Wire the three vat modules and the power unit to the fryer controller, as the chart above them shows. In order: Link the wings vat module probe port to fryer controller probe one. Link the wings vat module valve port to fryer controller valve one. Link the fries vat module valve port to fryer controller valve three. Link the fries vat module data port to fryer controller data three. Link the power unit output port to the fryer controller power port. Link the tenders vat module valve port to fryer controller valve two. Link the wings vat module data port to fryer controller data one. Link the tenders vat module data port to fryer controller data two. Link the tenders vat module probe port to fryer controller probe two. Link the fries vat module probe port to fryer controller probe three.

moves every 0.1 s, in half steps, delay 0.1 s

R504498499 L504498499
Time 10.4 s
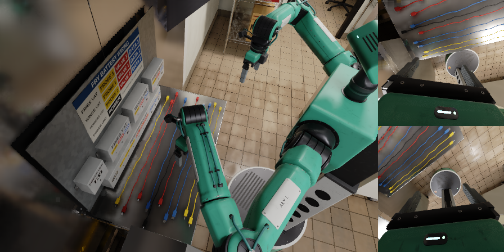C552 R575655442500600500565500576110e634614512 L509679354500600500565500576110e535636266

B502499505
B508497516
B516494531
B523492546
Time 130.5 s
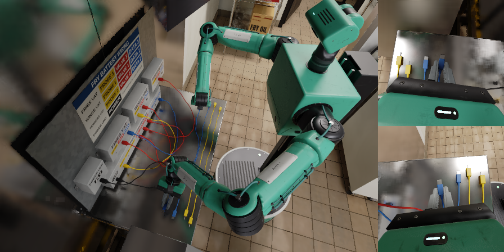C552 R530745483504579562600499494014e537654529 L484744326474578444409500542014e545649295

R468456483500464502500 L491452554500530500500e492472510
R468458483500466500500 L491452554500530500500
R468458483500466500500 L491452554500528500500
R466458483500464500500 L491452554500530500500
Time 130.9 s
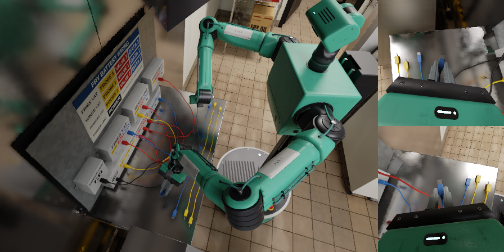C552 R522736479488579560598500521014e536646527 L482733338462579451421500561014e544643297

R468458483500464500500 L491452554500530500500
R467458481500464500500 L494458558500528500500e490474516
R465462481500464502500 L494462562500528500500e487476522
R461474479500466502500 L496468564500530500500e488484518
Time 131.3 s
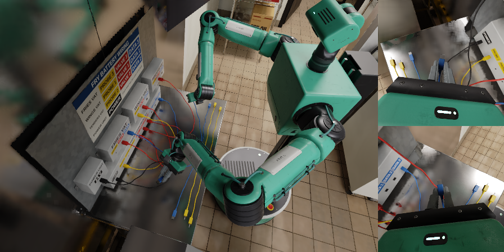C552 R515727475471579555588500547014e537638526 L480724350453579460436500577014e542638299

R459488475500466500500 L498472568502530500500e487486522
R455500473500464500500 L498476570502530500500e485486526
R453508473498464500500 L498476570500530500500e485488526
R453512473498464500500 L498474570500530502500e485488528
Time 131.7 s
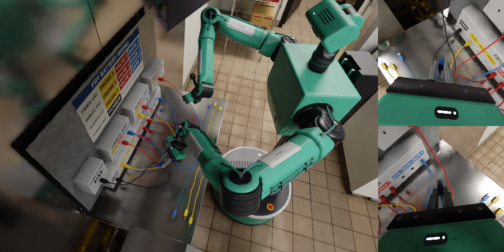C552 R505725469458579545573500569014e536635525 L479718365445579473456500590014e540634304

R455514471500464502500 L500476570500530502500e487488524
R455514469500464502500 L500476570500530500500e487490524
R455514469500466500500 L500476570502528500500e487488526
R455514471500466500500 L500474570502528500500
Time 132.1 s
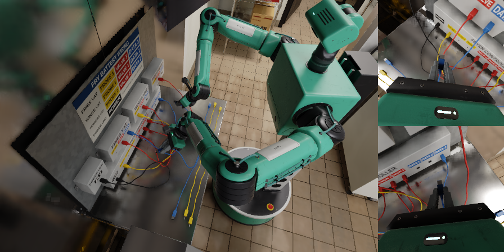C552 R494729463447579532551500586014e535636522 L478713381440579486477500597014e537631310

R453516475498468500500 L500476570500530500500
R454522483498474500500 L498478570500530500500
R452528493500480500500 L494480570500530500500e487490530
R450534501 L488484568500530500500e487490532
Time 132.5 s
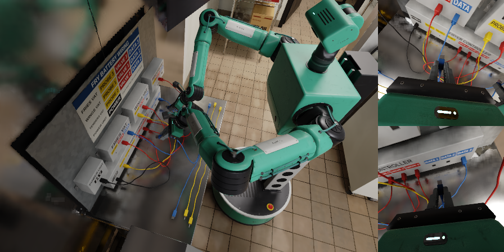C552 R483734458442579520531500595014e534638522 L477708396438579499499500600014e534629316

R450540511498496502500 L482490566500530500500e485498536
R450542515 L480498561502528500500e485506534
R452540515 L479502555502524502500
R464532511500500500500 L485506540500518502500
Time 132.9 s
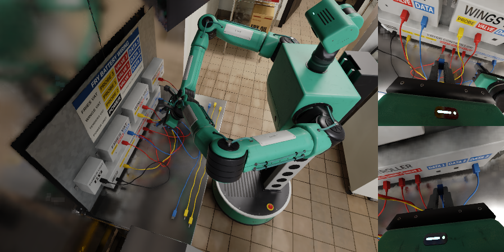C552 R473742460441579517528500596014e533643520 L473707409440579511519500598014e532628322

R476520509 L493508522500510500500
R488508504 L498504510
R498502500
hold
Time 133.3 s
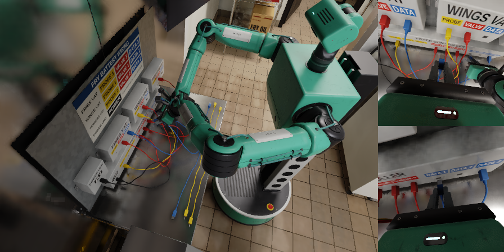C552 R466748462441579517528500596014e533647519 L470709415441579517528500596014e530630325

hold
R502498500
hold
hold
L504498498
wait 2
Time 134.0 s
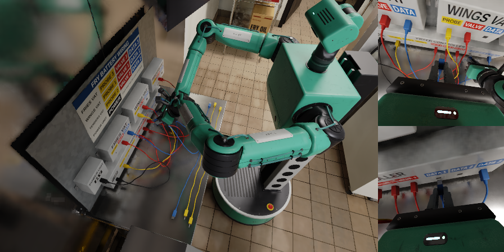C552 R466748462441579517528500596014e533647519 L470709415441579517527500596014e530630325

hold
R498498500
R494500500502500500500
R492500500
R492498502
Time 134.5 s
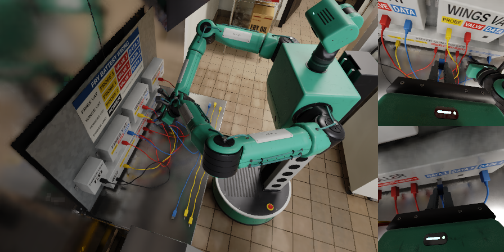C552 R465748462441579518528499596014e532648518 L470709415441579517527500596014e530630325

R492498502
R492498502
R490496504
R486496504
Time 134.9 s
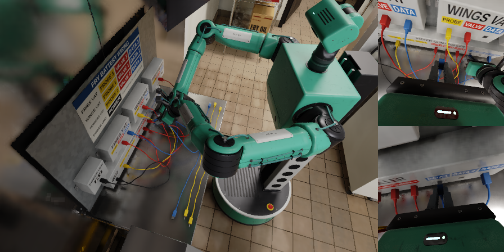C552 R463748462442579518528499596014e532648517 L470709415441579517527500596014e530630325

R484496504
R484496506500500502500
R482496506 L500500500
R478496509
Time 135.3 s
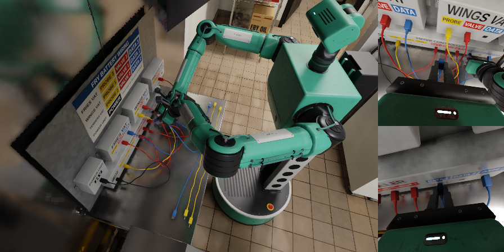C552 R462748463442580517528499596014e532648517 L470709415441579517527500596014e530630325

R480496507e500514500
hold
hold
hold
